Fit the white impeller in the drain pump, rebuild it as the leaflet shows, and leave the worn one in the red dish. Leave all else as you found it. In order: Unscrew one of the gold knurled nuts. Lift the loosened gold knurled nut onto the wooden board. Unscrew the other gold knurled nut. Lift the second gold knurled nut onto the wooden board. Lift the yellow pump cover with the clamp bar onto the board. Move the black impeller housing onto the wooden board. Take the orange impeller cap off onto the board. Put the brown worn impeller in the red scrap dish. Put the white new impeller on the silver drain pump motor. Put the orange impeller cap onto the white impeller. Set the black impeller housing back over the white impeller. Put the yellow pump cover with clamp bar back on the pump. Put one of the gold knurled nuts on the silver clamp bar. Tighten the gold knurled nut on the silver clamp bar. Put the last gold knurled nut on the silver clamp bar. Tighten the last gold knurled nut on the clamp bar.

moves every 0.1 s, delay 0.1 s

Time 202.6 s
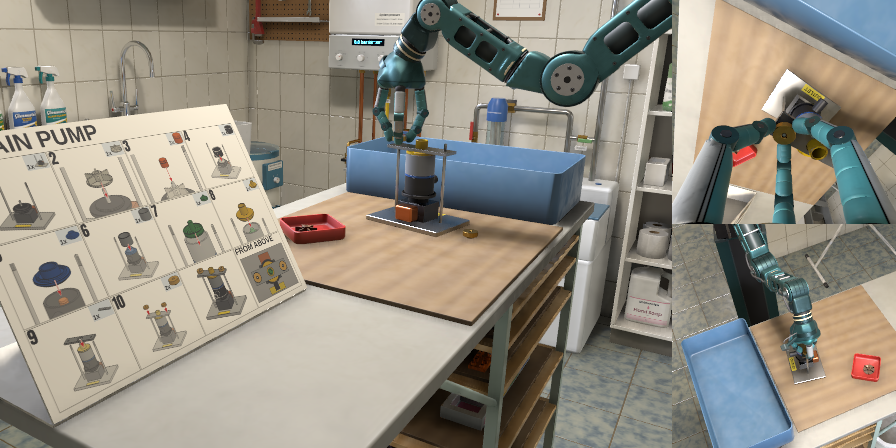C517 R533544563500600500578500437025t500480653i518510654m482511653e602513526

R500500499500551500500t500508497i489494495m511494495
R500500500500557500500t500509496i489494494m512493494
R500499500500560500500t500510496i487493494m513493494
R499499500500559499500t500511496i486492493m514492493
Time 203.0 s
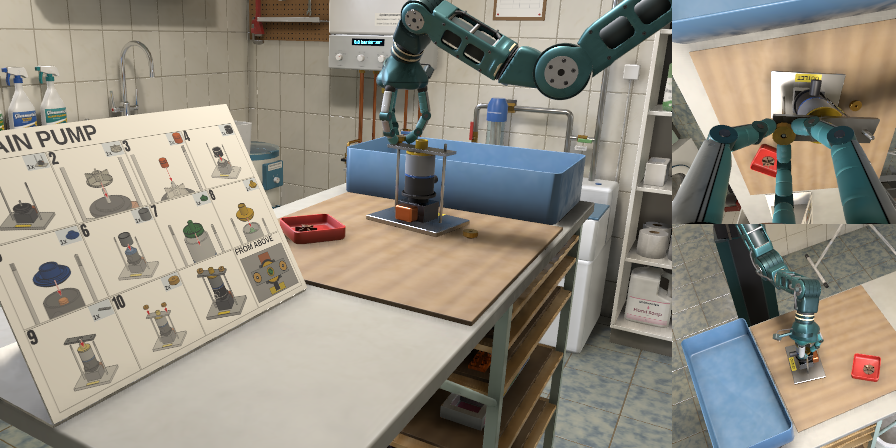C517 R534544563500600499525499403023t500480652i517510652m483510652e596508523

R499499500500558499500
R500499500501552499500t500508497i489494495m511494495
R500499500501535499500t500503499i496498499m503498499
R500499500500513499500t500499500i500500499m499500500
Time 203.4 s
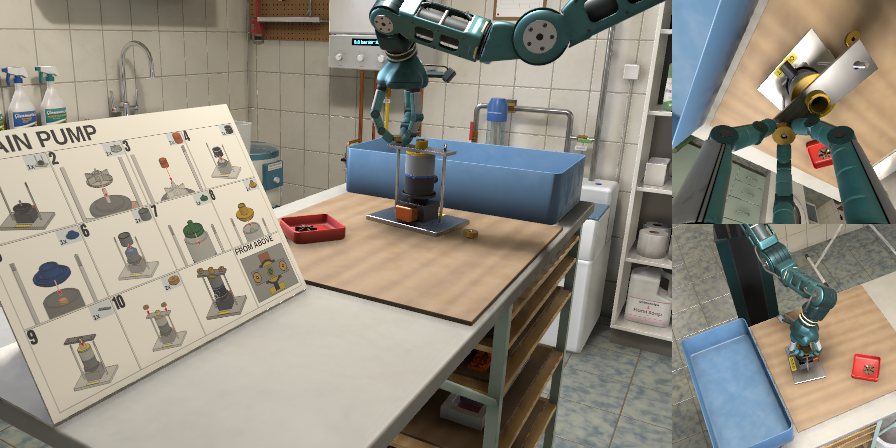C517 R534544563499600500446500416022t500480652i517510653m483510652e586494525

R500499500499485500500t500498500i501500500m499501500
R500500500499462500500t500498499i501501499m498501499
R500500500500448500500t500498500i501501500m498501500
R501500500500443500500t500497500i503502500m497502500
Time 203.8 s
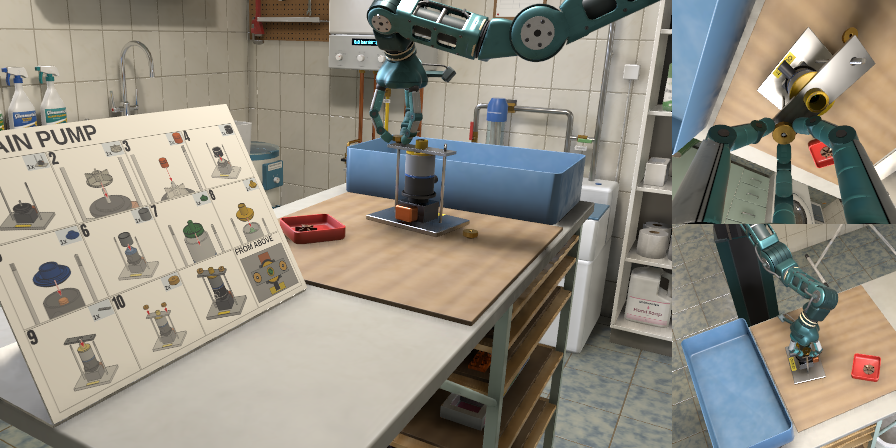C517 R533544563500600499458499409026t500478653i519511653m481511652e587496525

R501501500500441501500
R501501501500442501500t500503500i497498500m502499500
R501500501501444500500t500505500i495497500m504498500
R501500501501448500500t500505500
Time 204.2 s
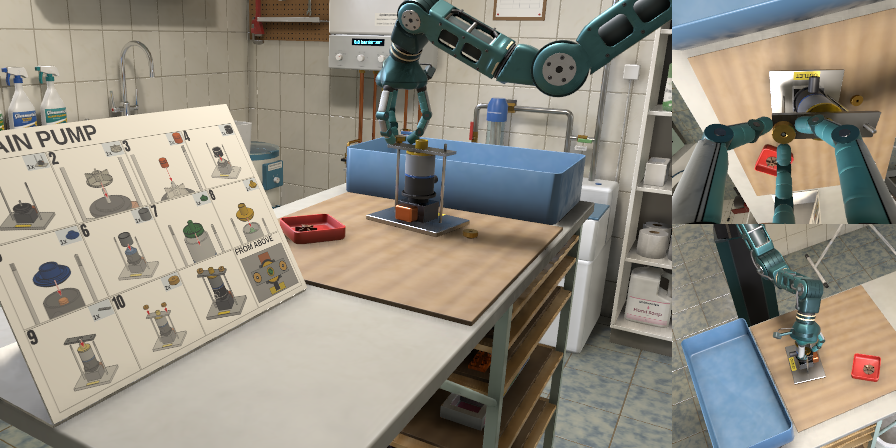C517 R533544563500600499538499408031t500476653i520512653m479512652e597510524

R501500501500466501500i499499499m504498500
R500500500t500503499i496498498m502499499
R500500500499515500500t500506497i491495496m508495496
R500500499500538499500t500509496i488493495m511494495
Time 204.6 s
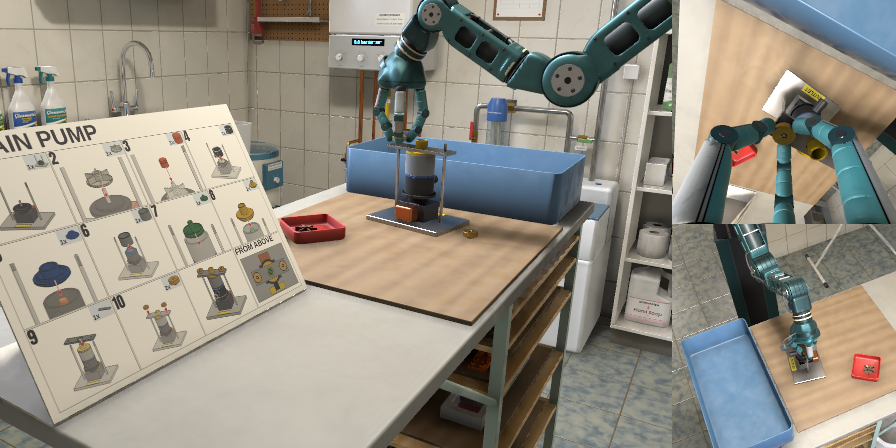C517 R534544563500600500578500438025t500479653i518510653m481511653e602513526

R500500499500552500500m511494494
R500500499500557500500t500509496i488493494m512493494
R500500500500559500500t500510495i487493493m513493493
R499500500501559499500t500511495i486492493m513492493
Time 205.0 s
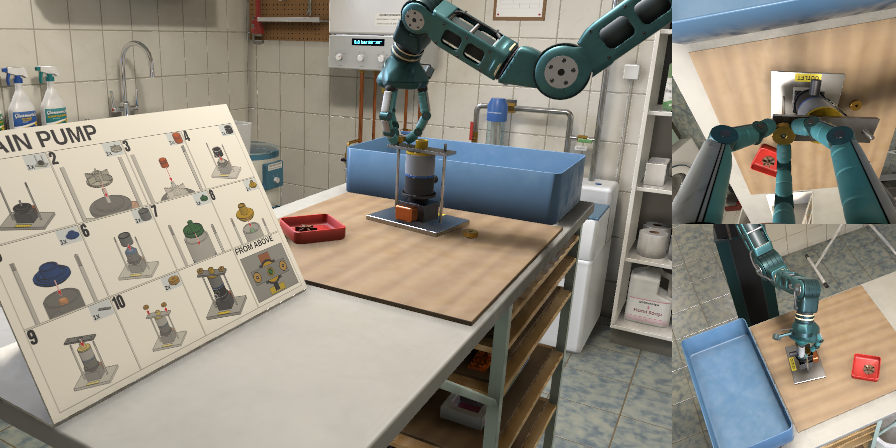C517 R534544563499600499524499403022t500480652i516509653m483510652e596508523

R499499500501558499500
R499499500501553499500t500508497i489494495m510494495
R500499500500536499500t500503499i496498499m503498499
R500499501500513500500t500499500i501500500m499500500
